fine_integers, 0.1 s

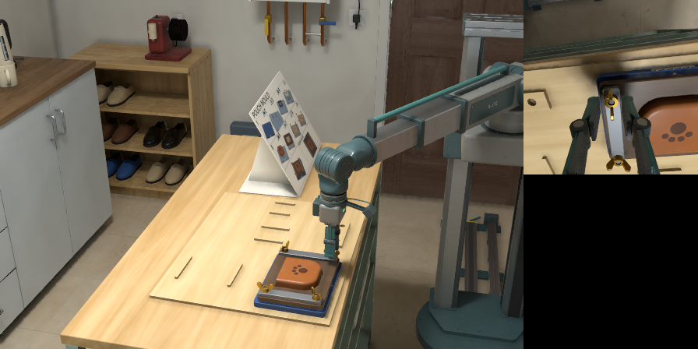R 675 -437 71, 0 0 -100, 100 -10 0, 26. Base. Camera 2163 -218 996, -87 -23 -43, -25 97 -2
67507,-43674,7124,23253,21114,-2,2597,0,0,0

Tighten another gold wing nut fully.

68573,-43639,9847,22311,22109,-2,2600,9,0,0
